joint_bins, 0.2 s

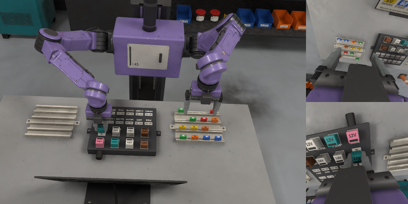R joints 126 39 61 96 -32 -100 79, 515 -173 79, 0 0 -100, 2 -100 0, 28. L joints 148 19 39 66 6 -118 64, 548 203 257, 0 0 -100, 0 -100 0, 94. Torso joints 627. Base. Camera 1230 15 1030, -68 2 -74, -3 100 5

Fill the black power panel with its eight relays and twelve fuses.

125 128 127 129 124 132 127 0 128 128 128 128 128 128 128 255 128 128 128 128
